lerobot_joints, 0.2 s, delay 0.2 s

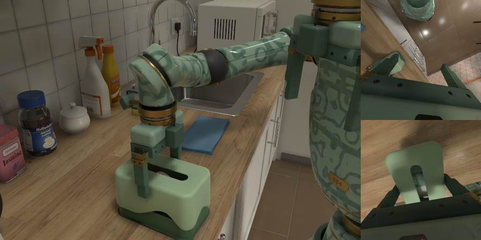R joints 87 7 -64 63 119 -134 -29, 578 -55 93, -1 1 -100, -77 -63 0, 107. L joints 134 34 -94 108 -96 118 -145, 392 123 282, 0 0 -100, 0 100 0, 110. Torso joints 313. Camera 737 447 462, -33 -84 -43, -93 37 0
{"right_j1.pos": 86.8, "right_j2.pos": 7.2, "right_j3.pos": -64.1, "right_j4.pos": 62.9, "right_j5.pos": 118.9, "right_j6.pos": -134.1, "right_j7.pos": -29.3, "right_grip.pos": 97, "left_j1.pos": 134.5, "left_j2.pos": 33.7, "left_j3.pos": -94.1, "left_j4.pos": 107.8, "left_j5.pos": -96.2, "left_j6.pos": 118.5, "left_j7.pos": -145.1, "left_grip.pos": 100, "t1.pos": 312.6}

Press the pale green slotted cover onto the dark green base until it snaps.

{"right_j1.pos": 86.1, "right_j2.pos": 7.3, "right_j3.pos": -64.0, "right_j4.pos": 63.3, "right_j5.pos": 117.9, "right_j6.pos": -133.4, "right_j7.pos": -29.7, "right_grip.pos": 84, "left_j1.pos": 134.5, "left_j2.pos": 33.7, "left_j3.pos": -94.1, "left_j4.pos": 107.8, "left_j5.pos": -96.2, "left_j6.pos": 118.5, "left_j7.pos": -145.1, "left_grip.pos": 100, "t1.pos": 312.6}
